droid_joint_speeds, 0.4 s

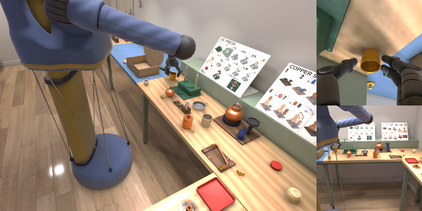R joints 73 0 -101 92 -60 -27 23, 626 339 59, 17 32 -93, -88 47 0, 65, tips 0 -44 177, 15 43 178, -15 43 178. Torso joints 834. Base. Camera 488 -1093 765, 1 81 -59, 100 2 4

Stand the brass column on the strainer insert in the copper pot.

[-0.01, -0.01, -0.01, -0.03, 0.01, -0.02, -0.02, 0.65, 0.000, 0.002, -0.001, 0.000, -0.004, -0.001, 0.000, -0.004, -0.001, 0.000, 0.000, 0.000, 0.000]
